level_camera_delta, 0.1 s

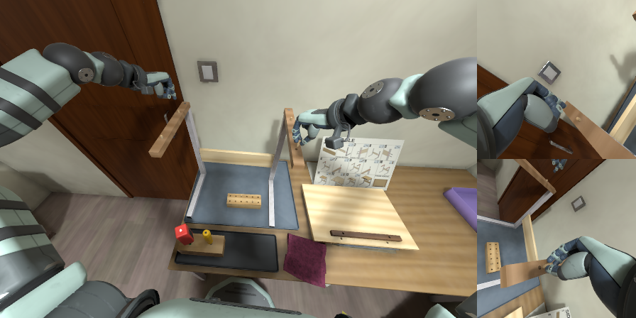R 174 296 338, -1 99 12, -54 -10 84, 2, tips 12 32 105, 20 46 105, 6 46 105, -8 34 54. L -226 267 530, 22 94 27, -36 34 -87, 0, tips 18 -37 67, 14 -40 105, 5 -36 62, -8 -34 55. Base. Head 6 48. Camera 822, 0 74 67, 100 0 0

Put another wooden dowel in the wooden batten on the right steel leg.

R500500501500500500498t500502499i500499500m500500499r500500500 L500501501500500500500t500500500i500499501m500500500r500500500 B500500500
